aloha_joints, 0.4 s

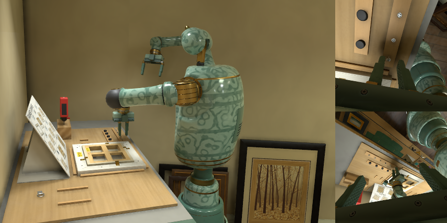R joints -14 138 16 88 -51 94 68, 450 -333 1245, 0 39 -92, -100 0 0, 110. L joints 86 11 -94 85 -130 100 -6, 463 3 940, -1 0 -100, -77 -64 1, 25. Torso joints 364. Base. Camera -301 1479 1450, 32 -92 -22, -94 -34 5
[1.497, 0.188, -1.646, 1.480, -2.261, 1.748, -0.111, 0.23, -0.247, 2.402, 0.278, 1.545, -0.886, 1.644, 1.195, 1.00, 0.364, 0.000, 0.000, 0.000]

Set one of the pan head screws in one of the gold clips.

[1.472, 0.205, -1.658, 1.495, -2.285, 1.718, -0.093, 0.23, -0.247, 2.402, 0.278, 1.545, -0.886, 1.644, 1.195, 1.00, 0.364, 0.000, 0.000, 0.000]
